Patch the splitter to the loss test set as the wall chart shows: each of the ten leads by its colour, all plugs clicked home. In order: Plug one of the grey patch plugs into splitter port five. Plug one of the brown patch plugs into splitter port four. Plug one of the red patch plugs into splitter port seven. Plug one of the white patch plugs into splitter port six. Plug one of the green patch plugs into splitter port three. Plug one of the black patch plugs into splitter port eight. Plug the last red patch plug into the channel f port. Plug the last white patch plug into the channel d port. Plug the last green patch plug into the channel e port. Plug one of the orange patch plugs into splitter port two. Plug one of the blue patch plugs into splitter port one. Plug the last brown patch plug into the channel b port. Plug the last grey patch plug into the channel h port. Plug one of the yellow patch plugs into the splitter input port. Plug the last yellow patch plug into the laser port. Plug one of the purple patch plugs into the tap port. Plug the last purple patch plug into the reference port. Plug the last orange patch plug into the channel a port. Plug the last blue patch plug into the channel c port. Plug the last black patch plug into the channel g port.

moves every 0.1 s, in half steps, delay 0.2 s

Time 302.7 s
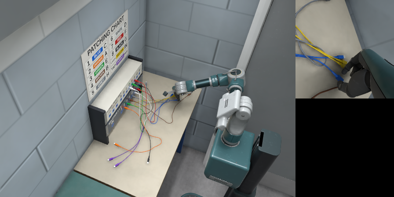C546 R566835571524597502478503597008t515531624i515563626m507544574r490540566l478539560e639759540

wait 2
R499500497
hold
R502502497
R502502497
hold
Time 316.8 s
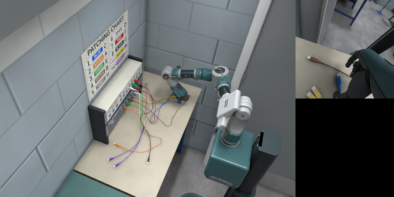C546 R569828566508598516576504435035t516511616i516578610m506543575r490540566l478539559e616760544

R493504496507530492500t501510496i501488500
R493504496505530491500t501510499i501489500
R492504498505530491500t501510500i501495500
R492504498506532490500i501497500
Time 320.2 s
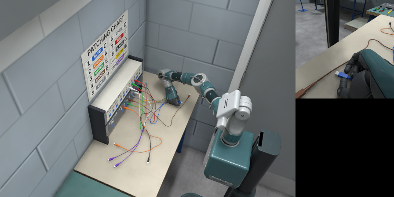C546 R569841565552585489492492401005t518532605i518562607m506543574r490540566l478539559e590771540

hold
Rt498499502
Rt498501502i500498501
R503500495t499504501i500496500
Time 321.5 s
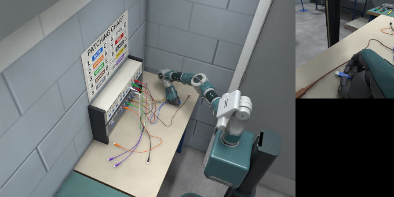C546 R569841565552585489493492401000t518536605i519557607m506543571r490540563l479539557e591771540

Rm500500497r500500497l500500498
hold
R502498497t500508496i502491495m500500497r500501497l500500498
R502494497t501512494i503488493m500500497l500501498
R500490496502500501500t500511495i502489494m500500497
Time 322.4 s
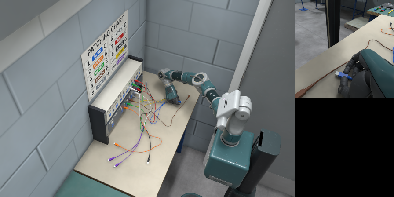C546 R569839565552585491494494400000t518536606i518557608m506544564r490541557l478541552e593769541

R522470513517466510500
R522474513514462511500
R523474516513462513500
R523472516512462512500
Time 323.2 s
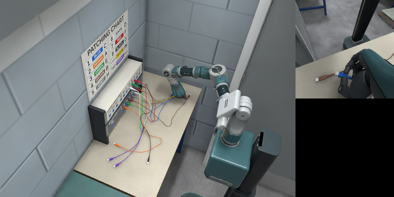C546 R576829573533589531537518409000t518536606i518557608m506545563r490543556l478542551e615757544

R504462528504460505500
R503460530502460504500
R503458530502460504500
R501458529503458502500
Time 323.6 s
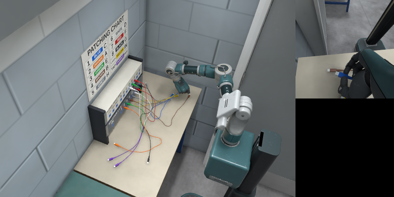C546 R577821580517589542561523425000t518536606i518557608m506545563r490543556l478542551e621755544

R504460528503458502500
R503460530502460504500
R503460530501460505500
R501460529502460504500
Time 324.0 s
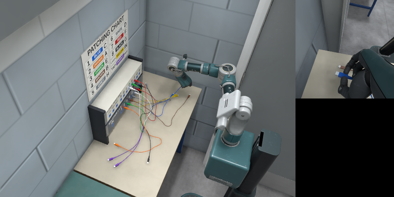C546 R577812588499589546583526450000t518536606i518557608m506545563r490543556l478542551e627754543

R503460530502460504500
R502460527501460503500
R503468523501468503500
R501476517501476503500
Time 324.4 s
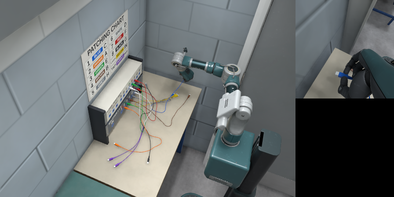C546 R576804595483589543593530476000t518536606i518557608m506545563r490543556l478542551e633754542

R502486508
R503494499500496500500
hold
hold
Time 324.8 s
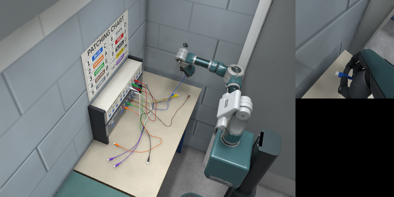C546 R576799598476588540595531490000t518536606i518557608m506545563r490543556l478542551e634754541

R501498498502500501500
R501492498e500490500
R500482496e500478500
R500470496e498466499
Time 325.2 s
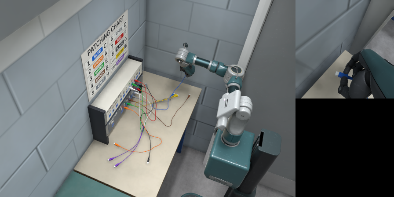C546 R576799598475588540595531491000t518536606i518557608m506545563r490543556l478542551e634755541

R502458497e498458499
R501446498e497454501
R500442496e497456501
R500450496e497458501
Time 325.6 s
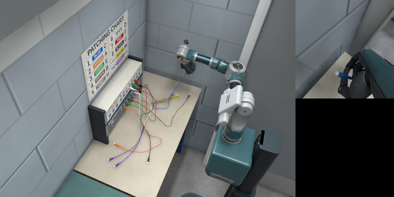C546 R576791598475588540595531491000t518536606i518557608m506545563r490543556l478542551e635746541

R501456498e497458501
R501460498e497460501
R502462497e500462500
R500460496e500462500
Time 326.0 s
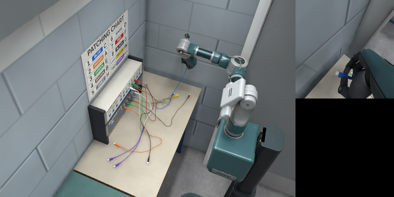C546 R576782598475588540595531491000t518536606i518557608m506545563r490543556l478542551e634739541

R502460497e497462501
R502462497e497464501
R502464497e497466501
R500466496e497468501
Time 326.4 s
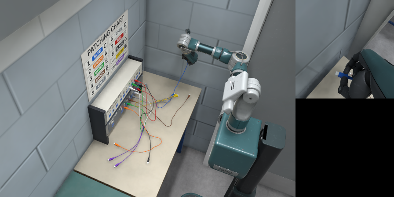C546 R576773598475588540595531491000t518536606i518557608m506545563r490543556l478542551e635729541

R499468497t501506497e499470502
R502466497e499466502
R502458497e500458500
R502454497e500454500
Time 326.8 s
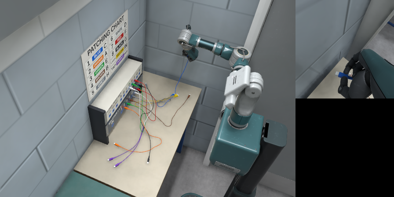C546 R576767598475588540595531491000t518536606i518557608m506545563r490543556l478542551e634724541

R500458496e497454501
R502470497e500460500
R501482498e497476501
hold
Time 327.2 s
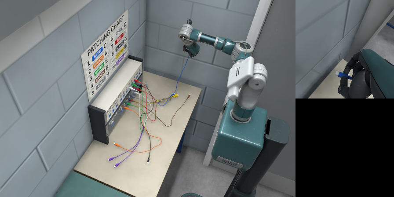C546 R576758598475588540595531491000t518536606i518557608m506545563r490543556l478542551e635712541

hold
hold
hold
hold
R500490496e500492500
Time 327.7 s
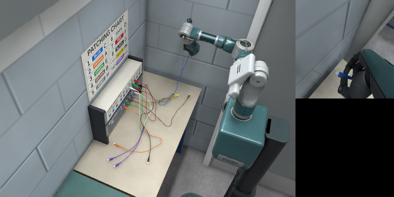C546 R576757598475588540595531491000t518536606i518557608m506545563r490543556l478542551e635711541

R500476496e500478500
R502460497e500464500
R502448497e497456501
R502444497e497454501
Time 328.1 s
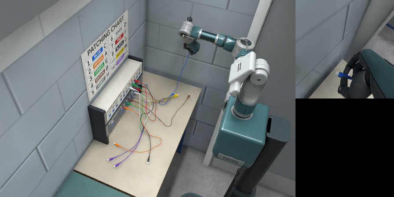C546 R576754598475588540595531491000t518536606i518557608m506545563r490543556l478542551e635710541

R500448496e497456501
R500454496e497458501
R502460497e497460501
R502462497e500462500
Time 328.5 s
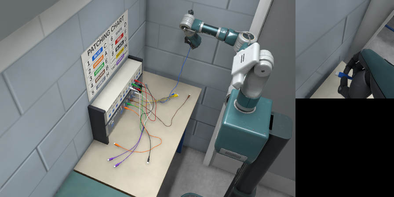C546 R576743598475588540595531491000t518536606i518557608m506545563r490543556l478542551e634700541

R502462497e500462500
R502460497e497460501
R500462496e497462501
R500472496e499466502
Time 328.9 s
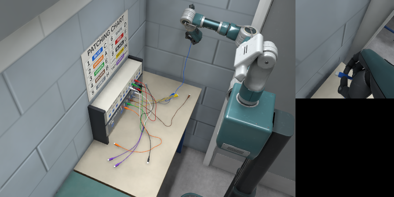C546 R576735598475588540595531491000t518536606i518557608m506545563r490543556l478542551e635692541

Re500480500
hold
hold
hold
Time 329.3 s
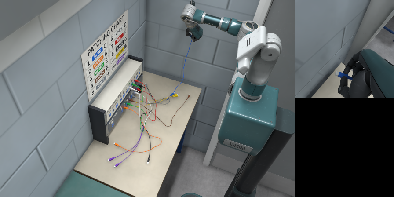C546 R576731598475588540595531491000t518536606i518557608m506545563r490543556l478542551e635685541

hold
hold
hold
hold
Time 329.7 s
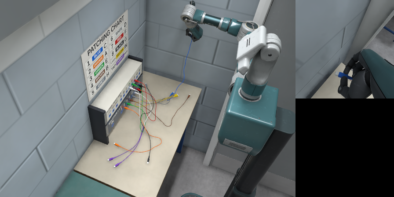C546 R576731598475588540595531491000t518536606i518557608m506545563r490543556l478542551e635685541

hold
hold
hold
hold
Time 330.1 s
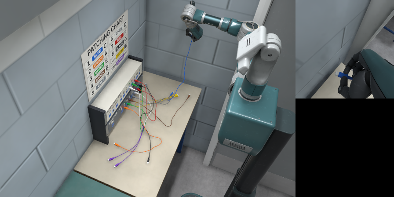C546 R576731598475588540595531491000t518536606i518557608m506545563r490543556l478542551e635685541

hold
hold
hold
hold
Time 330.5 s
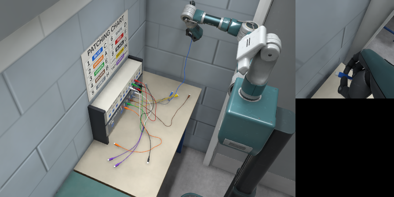C546 R576731598475588540595531491000t518536606i518557608m506545563r490543556l478542551e635685541

hold
hold
hold
hold
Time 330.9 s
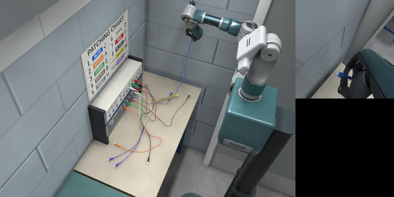C546 R576731598475588540595531491000t518536606i518557608m506545563r490543556l478542551e635685541

hold
hold
hold
hold
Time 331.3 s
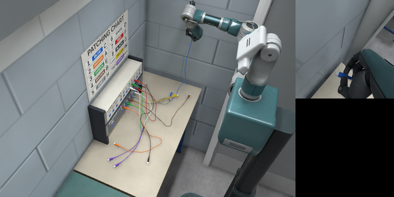C546 R576731598475588540595531491000t518536606i518557608m506545563r490543556l478542551e635685541

Rt502506497i501495497
hold
hold
hold
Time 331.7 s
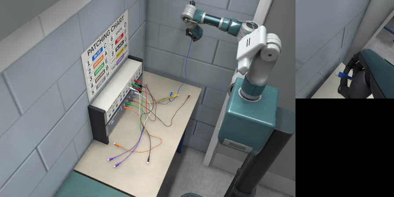C546 R576731598475588540595531491000t519536606i518557608m506545563r490543556l478542551e635685541

hold
R493504477501492498500
R484512453500484496500
R473520428502476492500
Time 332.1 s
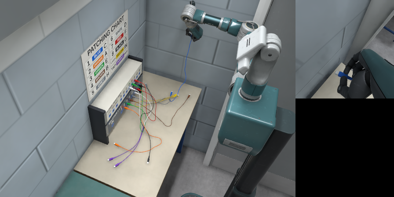C546 R576731598475588540595531491000t519536606i518557608m506545563r490543556l478542551e635685541

R467524412503468490500i501494497
R463528403504464489500
R462530400504464489500t501508496i502493496
R461530399503462490500t501509495i502492495
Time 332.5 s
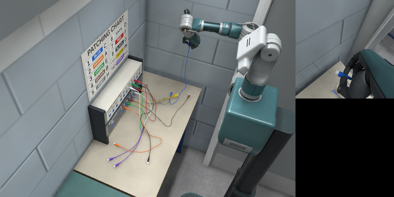C546 R569736582472589537596525511000t519536606i518557608m506545563r490543556l478542551e636686541

R459530398505462491500t501511494i502490494
R459530398507462492500t501512494i501489494
R459530398507462492500t501513493i502488493e454486507
R462528405507464492500
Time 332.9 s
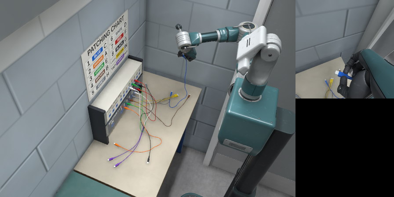C546 R560743558469589532590516541000t519536606i519557608m506545563r490543556l478542551e630686542

R466522414506468494500t501514492i503487492
R475520433503476495500t501512494i503488494
R484512453502484497500t500508496i501492496
R494506475501492498500t500506497i501494497
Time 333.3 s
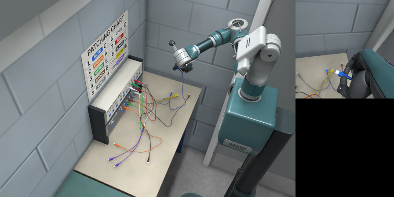C546 R552749541466590529578510561000t519536606i518557608m506545563r490543556l478542551e618684544

hold
hold
hold
hold
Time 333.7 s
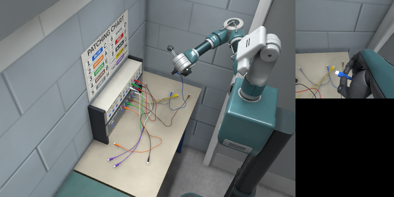C546 R551750538466590528576509564000t519536606i518557608m506545563r490543556l478542551e616684544

hold
R500504496
R500512496e503512499
R502520497
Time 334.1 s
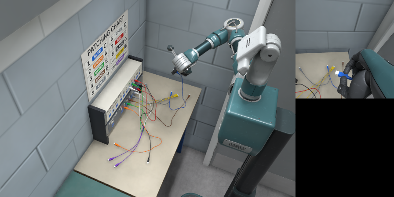C546 R551750538466590528576509564000t519536606i518557608m506545563r490543556l478542551e616684544

R501528498e504528500
R502538497e504536500
R502546497e504546500
R500542496e504544500
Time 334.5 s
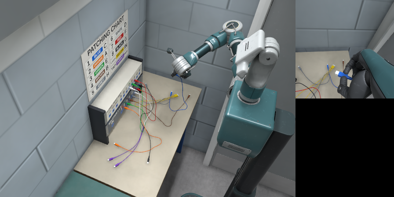C546 R551757538466590528576509564000t519536606i518557608m506545563r490543556l478542551e615689544

R501540498e504544498
R502542497e505546499
R502544497e505548499
R500544496e504548500
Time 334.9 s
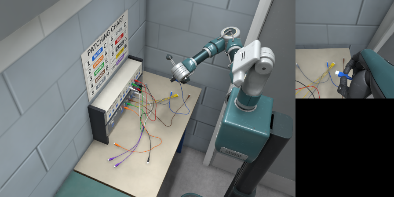C546 R551766538466590528576509564000t519536606i518557608m506545563r490543556l478542551e615698544

R499546497e504548500
R501546498e504548500
R502538497e505540499
R502538497e504540498
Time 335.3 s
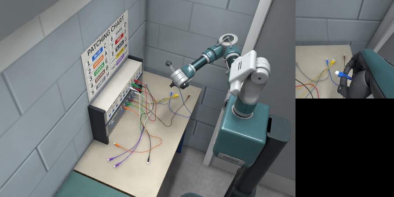C546 R551775538466590528576509564000t519536606i518557608m506545563r490543556l478542551e615706544

R500542496e504546500
R499542497e504546500
R501542498e505544499
R502542497e505546499
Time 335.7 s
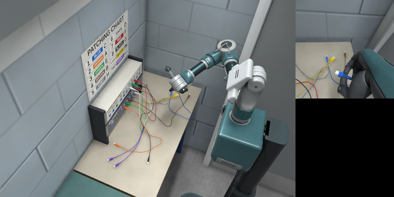C546 R551784538466590528576509564000t519536606i518557608m506545563r490543556l478542551e615715544

R502546497e504548500
R502542497e504546500
R501534498e504536498
R499534497e504538500
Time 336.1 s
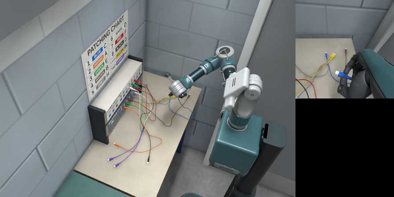C546 R551795538466590528576509564000t519536606i518557608m506545563r490543556l478542551e615727544

R500538496e504542500
R502540497e504542500
R501536498e503536499
R501536498e503536499
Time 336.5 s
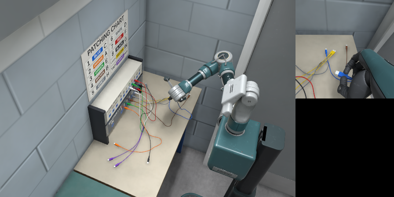C546 R551803538466590528576509564000t519536606i518557608m506545563r490543556l478542551e615735544

R500536496e504540500
R500540496e504544500
R501538498e505544499
R501532498e507544500
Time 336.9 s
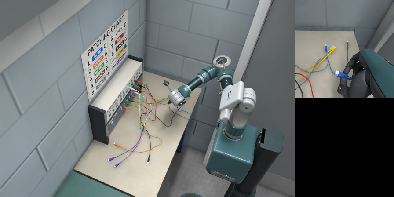C546 R551811538466590528576509564000t519536606i518557608m506545563r490543556l478542551e615743544

R501522498e507534500
R502514497e503518499
Re503508499
hold
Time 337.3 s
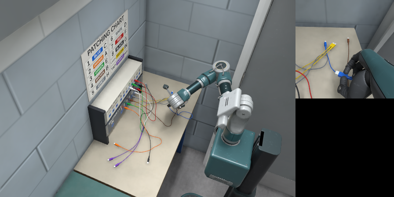C546 R551816538466590528576509564000t519536606i518557608m506545563r490543556l478542551e616750544

hold
hold
hold
hold
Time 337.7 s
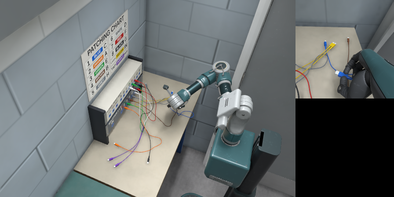C546 R551817538466590528576509564000t519536606i518557608m506545563r490543556l478542551e616750544

R487496483503494499500
R472492465503490499500
R455486443504486498500
R446482430505482499500
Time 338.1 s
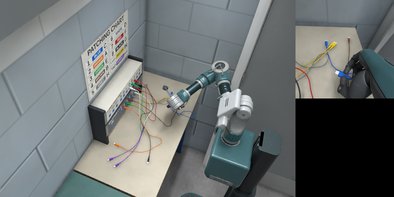C546 R548816535465590528574508567000t519536606i518557608m506545563r490543556l478542551e612750544

R439480423505478499500e406474485
R436480420505478499500e395458472
R432480419505478499500e393452461
R427480423505478499500e398450452
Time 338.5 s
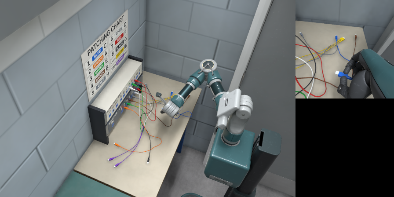C546 R535812519462589526563504577000t519536606i518557608m506545563r490543556l478542551e590744540

R419484437507478500500e409460450
R410488452509480501500
R402494473509482501500
R399500490509484501500t499507496i501493496
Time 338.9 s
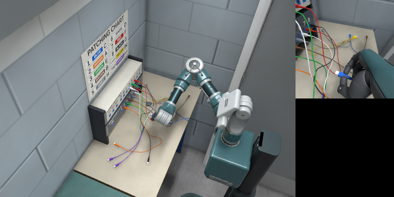C546 R520809507460588525552500585000t519536606i518557608m506545563r490543556l478542551e574736532

R398506506510488503500t500509495i502492495
R401508517510490503500t500510494i502490494
R414514530508492502500t500511494i502489494
R432518539503494502500t501513493i502488493
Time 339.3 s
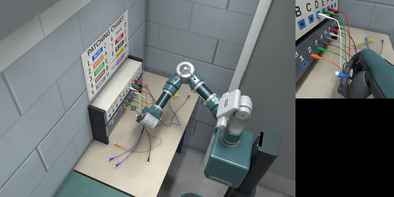C546 R496810507456586527543493590000t518536606i519557608m506545563r490543556l478542551e559737522

R457518540t501514492i503487492
R477514535
R490508520502500501500i502486491
Rt502510495i502489494
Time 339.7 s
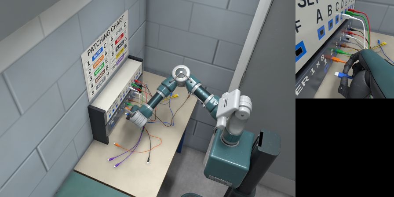C546 R485814515455585527540492591000t517536606i518557609m506545563r490543556l478542551e556740520

Rt502506497i502493496
hold
hold
Ri501493496
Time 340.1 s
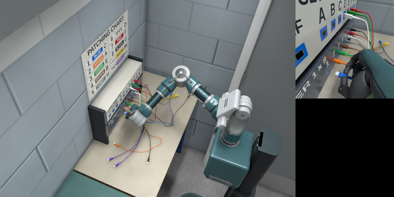C546 R484814516455585527540492591000t518536606i519557609m506545563r490543556l478542551e556740520

hold
hold
hold
hold
